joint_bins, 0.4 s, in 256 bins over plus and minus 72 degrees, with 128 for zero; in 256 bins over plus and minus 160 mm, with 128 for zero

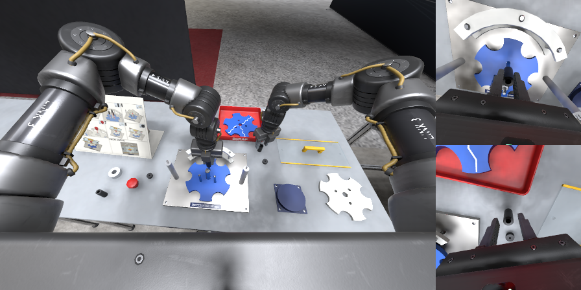R joints 93 23 -123 88 -59 4 -45, 554 -223 40, 0 0 -100, 35 -94 0, 40. L joints 100 2 -114 111 -65 1 12, 419 38 110, 0 1 -100, -8 -100 -1, 21. Torso joints 786. Base. Head 0 54. Camera 123 0 639, 58 0 -81, 0 -100 0

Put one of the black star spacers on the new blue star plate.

126 128 128 127 129 127 127 94 126 128 127 127 129 126 127 0 128 128 128 128 128 128
